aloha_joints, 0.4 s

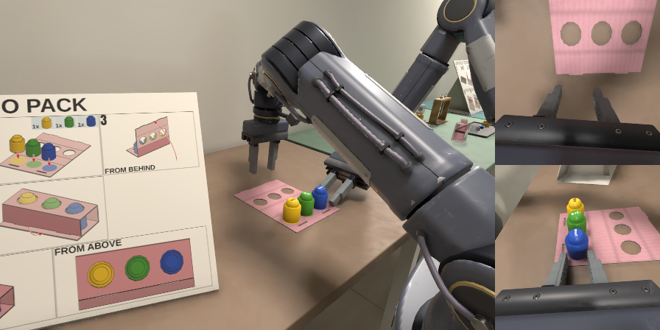R joints 6 36 -9 121 65 53 26, 396 -78 16, 10 87 -49, 99 -11 0, 30. L joints -20 68 25 50 -42 81 32, 576 -64 40, 0 3 -100, 22 97 3, 48. Torso joints 429. Base. Camera 103 546 356, 60 -70 -38, -75 -66 4
[-0.343, 1.186, 0.439, 0.865, -0.738, 1.421, 0.562, 0.44, 0.112, 0.623, -0.158, 2.105, 1.137, 0.918, 0.460, 0.28, 0.429, 0.000, 0.000, 0.000]

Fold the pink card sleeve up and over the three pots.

[-0.330, 1.195, 0.428, 0.915, -0.742, 1.366, 0.585, 0.44, 0.104, 0.634, -0.163, 2.107, 1.137, 0.884, 0.457, 0.28, 0.428, 0.000, 0.000, 0.000]
